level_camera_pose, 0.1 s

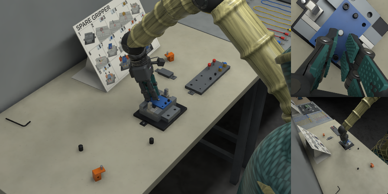R 27 1079 1352, 29 96 -6, -21 0 -98, 17. Base. Camera 1164, 0 63 78, 100 0 0
R507770588529596494479500402017 B500500500

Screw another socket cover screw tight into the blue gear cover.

R507770588529596495481500402023
